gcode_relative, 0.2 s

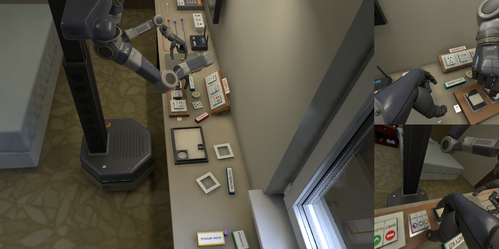R 418 -39 85, -16 -17 -97, -75 67 1, 41, tips 15 8 125, 15 85 126, 6 44 75, -10 40 66, -21 39 60. L 430 152 125, 0 -53 -85, -100 0 0, 40, tips 15 -9 125, 15 -84 125, 6 -44 74, -10 -40 66, -21 -39 60. Base. Camera 255 -1356 1327, 11 63 -77, 99 -10 6

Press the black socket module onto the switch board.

T1 G91 G1 X3.0 Y9.2 Z0.9 A-2.1 B1.8 C-8.0 S41.1
